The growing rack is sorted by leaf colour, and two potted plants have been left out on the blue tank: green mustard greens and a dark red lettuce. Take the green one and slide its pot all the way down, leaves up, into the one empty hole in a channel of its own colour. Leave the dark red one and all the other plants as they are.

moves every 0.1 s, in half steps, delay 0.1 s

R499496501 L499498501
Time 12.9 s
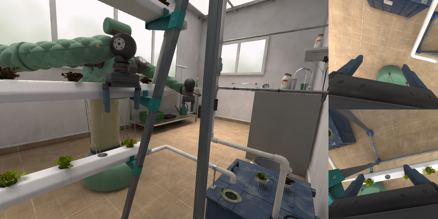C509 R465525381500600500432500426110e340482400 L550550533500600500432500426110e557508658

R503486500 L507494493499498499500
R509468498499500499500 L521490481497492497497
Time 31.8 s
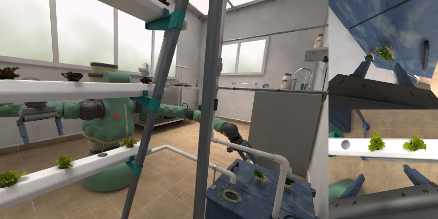C509 R382561395530594484454500411110e251540447 L633605450559580486493522597066e567558579

Re506504492 L504506502520530487500
L507514502506512483500
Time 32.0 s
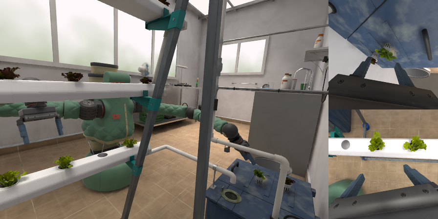C509 R382561395530594484454500411110e251540448 L634605450560579486505514599066e568557579

L510530502501504475500
L513532502500502467500
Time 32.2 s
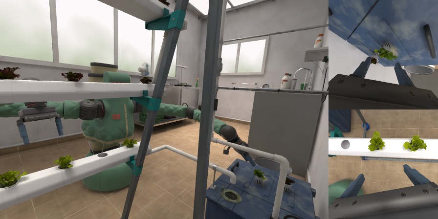C509 R381561395530594484454500411110e251540447 L635608450567573485509512599066e568558580

L513538505502504463500
L514538503503504462500
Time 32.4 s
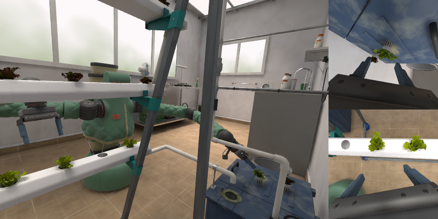C509 R381561395530594484454500411110e251540447 L636611450573566485511511599066e568559581

L513538502503504462500
L511542503503502462500
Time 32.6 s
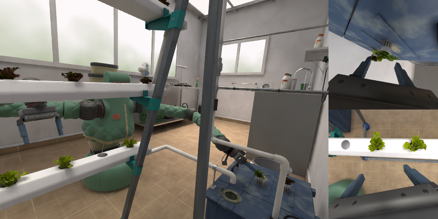C509 R382561395530594484454500411110e251540447 L637616450582555484514508599066e568561581

L513542505503502465500e491530476
L511540503503500470500
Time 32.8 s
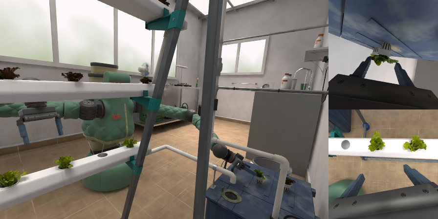C509 R382561395530594484454500411110e251540447 L639621450588544484515504599066e567565580

L507536502502500479500
L504528502502500487500
